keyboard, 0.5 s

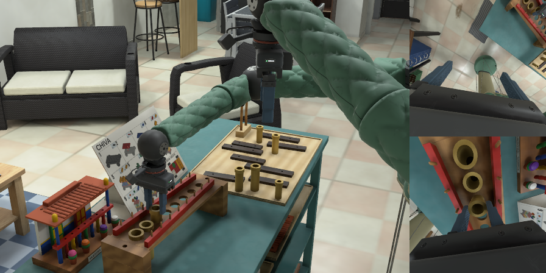R -148 833 1344, 0 100 1, -86 0 51, 39. L 123 368 978, 0 100 0, 7 0 100, 110. Base. Camera 1003, 0 41 91, 100 0 0

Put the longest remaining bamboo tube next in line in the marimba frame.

R> f27 z15
